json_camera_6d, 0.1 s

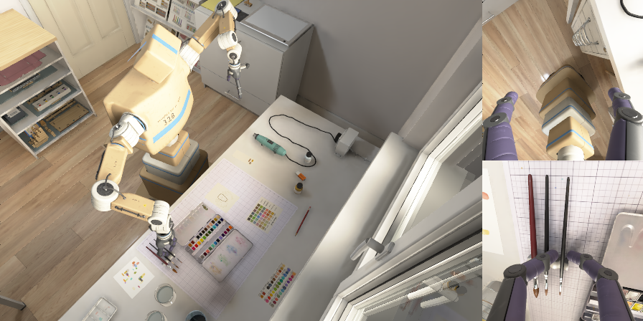R -321 400 1386, -5 68 73, 59 -57 57, 11, tips 0 -14 146, 0 14 147. L -39 -406 1736, -3 55 84, 45 75 -48, 126, tips 0 75 146, 0 -74 147. Base. Camera 1406, 2 -55 -84
{"right": {"position": [-0.321, 0.400, 1.386], "rotation": [-0.804, -0.463, 0.374, 0.593, -0.565, 0.574], "gripper": 0.011, "thumb": [0.000, -0.014, 0.146], "index": [0.000, 0.014, 0.147]}, "left": {"position": [-0.039, -0.406, 1.736], "rotation": [0.890, -0.368, 0.268, 0.455, 0.751, -0.479], "gripper": 0.126, "thumb": [0.000, 0.075, 0.146], "index": [0.000, -0.074, 0.147]}, "base": [0.000, 0.000, 0.000]}

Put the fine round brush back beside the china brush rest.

{"right": {"position": [-0.320, 0.397, 1.382], "rotation": [-0.804, -0.463, 0.374, 0.593, -0.565, 0.574], "gripper": 0.011, "thumb": [0.000, -0.014, 0.146], "index": [0.000, 0.014, 0.146]}, "left": {"position": [-0.039, -0.406, 1.736], "rotation": [0.890, -0.368, 0.268, 0.455, 0.750, -0.480], "gripper": 0.126, "thumb": [0.000, 0.075, 0.146], "index": [0.000, -0.074, 0.147]}, "base": [0.000, 0.000, 0.000]}
